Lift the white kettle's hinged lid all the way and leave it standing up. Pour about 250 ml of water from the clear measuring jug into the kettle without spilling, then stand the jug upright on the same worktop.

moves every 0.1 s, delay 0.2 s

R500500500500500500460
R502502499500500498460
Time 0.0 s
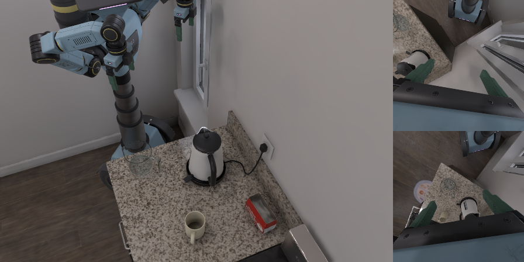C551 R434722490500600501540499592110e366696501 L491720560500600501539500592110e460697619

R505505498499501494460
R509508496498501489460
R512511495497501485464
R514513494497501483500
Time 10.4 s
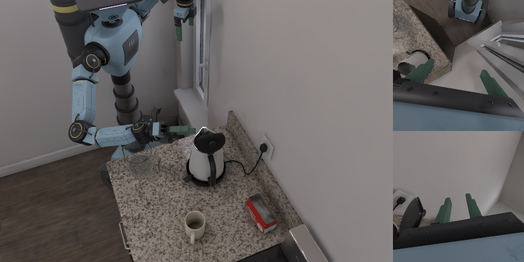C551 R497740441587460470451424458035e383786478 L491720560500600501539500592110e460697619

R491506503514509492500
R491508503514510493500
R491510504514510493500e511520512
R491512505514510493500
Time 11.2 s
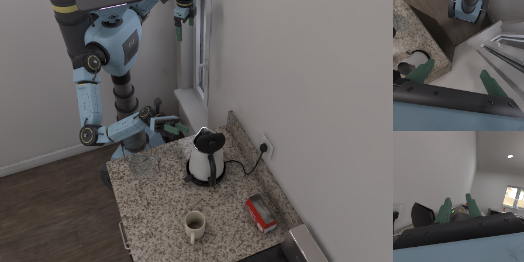C551 R489748445562464430422459452035e389801486 L491720560500600501539499592110e460697619

R490524507513513495500
R490525508513513496500
R489527509513513496500
R489530510513514495500
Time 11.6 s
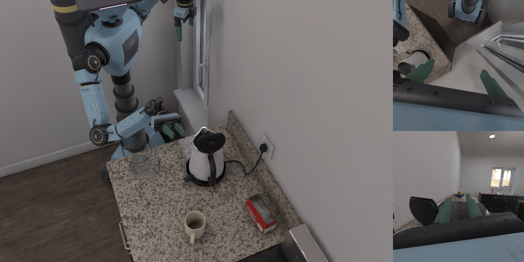C551 R484758448545476414412475461035e396810494 L491720560500600501539499592110e460697619

R489532511512514496500
R489533511511514497500
R489535511511515496500
R489537513511516496500
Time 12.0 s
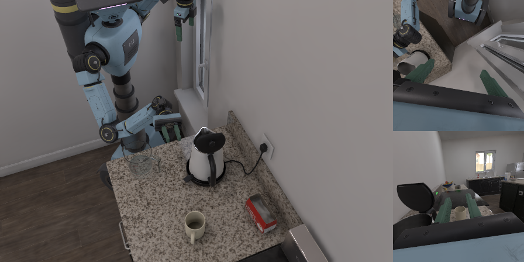C551 R479771453525491404404486476035e403817505 L491720560500600501539499592110e460697619

R489539514511516497500
R489540514510516497500
R488542514509516497500
R488542515508516498500
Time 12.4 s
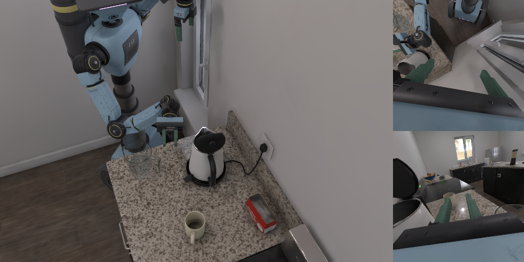C551 R474788459501506400400494499035e409822516 L491720560500600501539499592110e460697619

R489541515508516498500e511506530
R491536513506514498500e512505532
R493527510504511499500e509503525
R496516506503506499500e506502516
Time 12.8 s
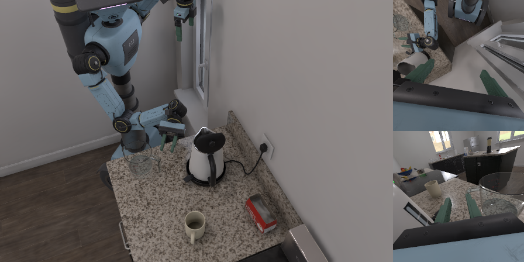C551 R469806466478518404403496522035e414825528 L491720560500600501539499592110e460697619

hold
R499501500500501500500
R500500500
hold
